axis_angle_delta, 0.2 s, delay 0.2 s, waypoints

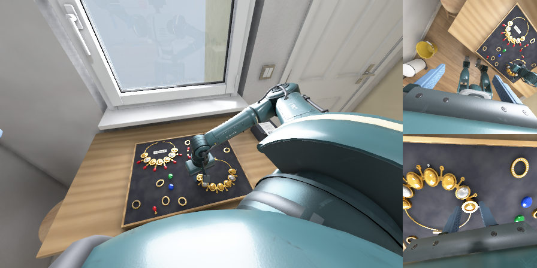R 332 -242 845, 1 0 -100, 20 98 0, 42. L 389 150 1276, 0 0 -100, 0 -100 0, 110. Base. Head -39 44. Camera 93 -52 1403, 56 -46 -69, -63 -77 0

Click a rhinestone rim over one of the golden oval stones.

right position: 0.0 0.0 0.2; rotation: -0.05 -0.03 1.00 0.5; gripper: 2.7
base: 0.0 0.0 0.0
head: 0.1 0.0
